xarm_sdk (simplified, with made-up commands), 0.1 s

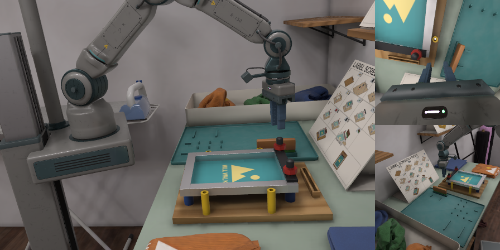R 585 -261 946, 0 0 -100, 7 100 0, 30. Base. Camera 148 -1045 1256, 20 93 -32, 96 -25 -10
arm.set_servo_cartesian([585.5, -261.2, 946.4, 179.8, 0.0, 176.2])
arm.set_gripper_position(232)
base.move(0.0, 0.0, 0.0)

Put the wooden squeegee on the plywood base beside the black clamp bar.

arm.set_servo_cartesian([606.1, -215.8, 926.3, 179.8, 0.0, 164.7])
base.move(-0.1, 0.0, 0.0)
